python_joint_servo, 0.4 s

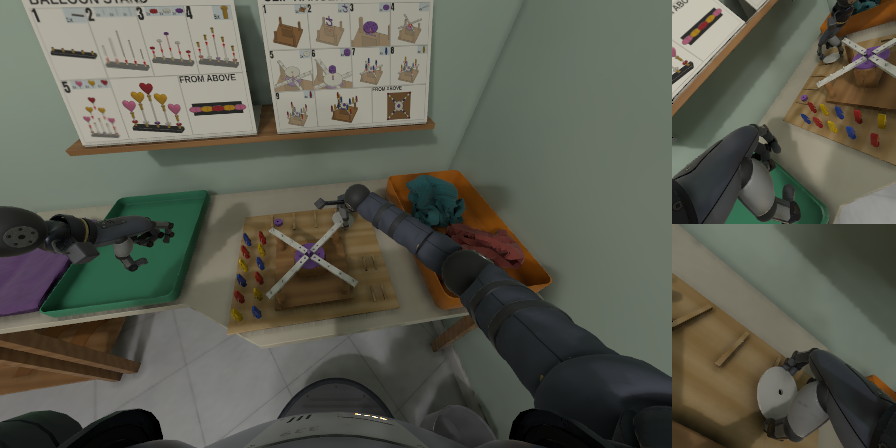R joints 54 9 -61 61 25 -60 41, 681 -28 31, 0 0 -100, 99 15 0, 71, tips 15 6 124, 24 91 125, 6 93 125, -10 40 63, -21 39 57. L joints 110 101 -115 118 87 -49 -4, 425 422 190, 1 0 -100, -93 37 -1, 30, tips 16 -16 107, 16 -78 107, 7 -43 74, -10 -40 66, -21 -39 60. Torso joints 706. Base. Head 0 49. Camera 129 0 635, 66 0 -75, 0 -100 0
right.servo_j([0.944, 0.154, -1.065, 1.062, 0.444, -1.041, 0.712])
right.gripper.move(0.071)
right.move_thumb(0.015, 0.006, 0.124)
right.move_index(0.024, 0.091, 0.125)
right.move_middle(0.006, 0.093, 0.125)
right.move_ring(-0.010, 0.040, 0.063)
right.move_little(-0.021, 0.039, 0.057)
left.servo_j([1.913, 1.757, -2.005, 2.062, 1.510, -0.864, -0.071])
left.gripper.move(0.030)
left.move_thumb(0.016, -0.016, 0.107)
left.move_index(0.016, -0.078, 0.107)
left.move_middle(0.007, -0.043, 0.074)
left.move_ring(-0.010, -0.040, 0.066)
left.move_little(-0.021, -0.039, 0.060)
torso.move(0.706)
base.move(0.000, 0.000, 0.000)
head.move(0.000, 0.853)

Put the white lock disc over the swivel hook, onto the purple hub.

right.servo_j([0.993, 0.184, -1.072, 1.143, 0.490, -1.123, 0.723])
right.gripper.move(0.056)
right.move_thumb(0.016, 0.016, 0.124)
right.move_index(0.023, 0.084, 0.126)
right.move_middle(0.006, 0.087, 0.125)
right.move_ring(-0.010, 0.040, 0.058)
right.move_little(-0.020, 0.040, 0.054)
left.servo_j([1.912, 1.757, -2.006, 2.062, 1.509, -0.862, -0.071])
left.move_thumb(0.015, -0.016, 0.107)
left.move_middle(0.007, -0.044, 0.073)
